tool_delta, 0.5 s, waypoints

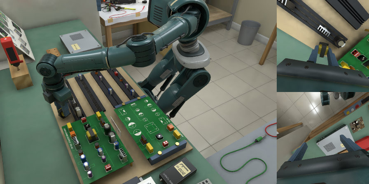R -219 438 1245, 0 100 0, 15 0 -99, 110. L -288 607 585, -1 100 0, 79 1 -61, 29. Base. Camera 656, 0 66 75, 100 0 0

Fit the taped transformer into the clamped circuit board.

R500500500 L508518430500500492471
